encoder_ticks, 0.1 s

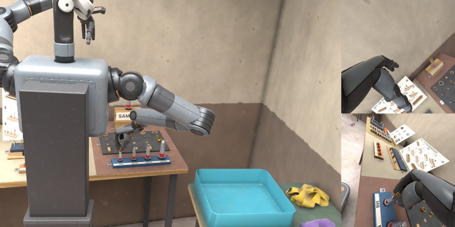R joints -13 68 -27 132 64 -38 -26, 372 -193 87, 4 9 -100, 47 88 9, 5, tips 17 35 123, 24 57 125, 6 57 124, -13 41 59. L joints 108 43 -68 72 -101 87 -128, 609 -21 547, 0 0 -100, -100 0 0, 96, tips 17 13 122, 29 -106 123, 6 -107 125, -18 -107 121. Torso joints 816. Camera -1084 -203 875, 92 -13 -38, -11 -99 9
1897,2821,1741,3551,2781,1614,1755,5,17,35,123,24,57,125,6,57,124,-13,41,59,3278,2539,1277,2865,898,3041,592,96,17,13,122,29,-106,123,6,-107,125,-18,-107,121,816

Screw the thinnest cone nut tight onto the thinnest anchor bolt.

1897,2815,1736,3546,2774,1616,1756,0,17,41,122,24,55,124,6,55,123,-13,41,59,3278,2539,1277,2865,898,3041,592,96,17,13,122,29,-106,123,6,-107,125,-18,-107,121,816
